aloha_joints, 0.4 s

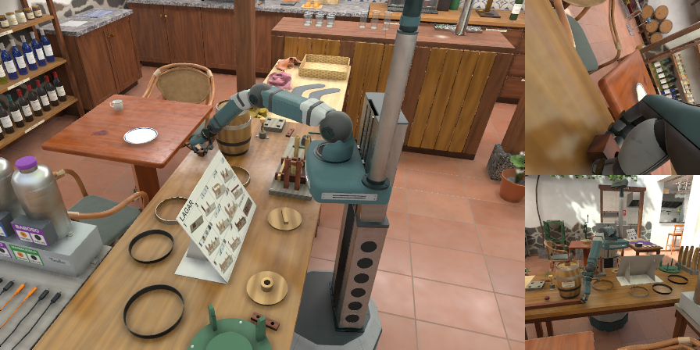R joints 38 80 55 3 -34, 648 -462 21, -7 -37 -93, 98 -20 0, 25, tips 15 24 125, 21 64 126, 4 65 126. Torso joints 758. Base. Camera 272 1199 1049, 3 -82 -57, -100 -4 0
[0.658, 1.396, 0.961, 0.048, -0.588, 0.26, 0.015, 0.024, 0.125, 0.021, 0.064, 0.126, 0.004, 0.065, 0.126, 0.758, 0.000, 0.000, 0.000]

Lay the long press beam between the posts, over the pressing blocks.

[0.648, 1.383, 0.987, 0.036, -0.576, 0.09, 0.016, 0.038, 0.122, 0.021, 0.057, 0.124, 0.004, 0.061, 0.124, 0.758, 0.000, 0.000, 0.000]
